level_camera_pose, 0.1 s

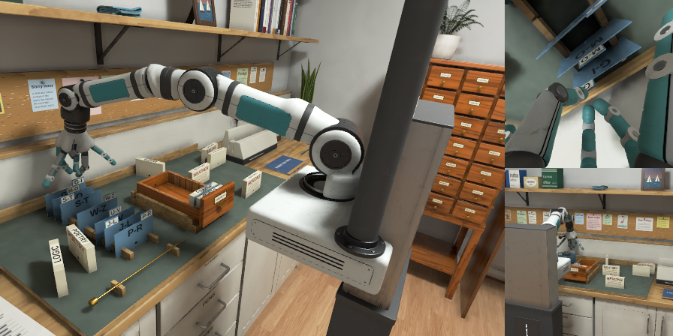R -529 464 942, -16 98 10, -84 -19 51, 14, tips 0 -15 147, 112 -36 130, 9 12 147, -9 12 147, -112 -37 129. Base. Camera 1410, 4 39 92, 99 -10 0
R368616486484598510416481551014t500500500i500500500m500500500r500500500l500500500 B500500500

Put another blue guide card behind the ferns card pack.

R368618486484598510416481551013t500501500i502499499m499499500r501499500
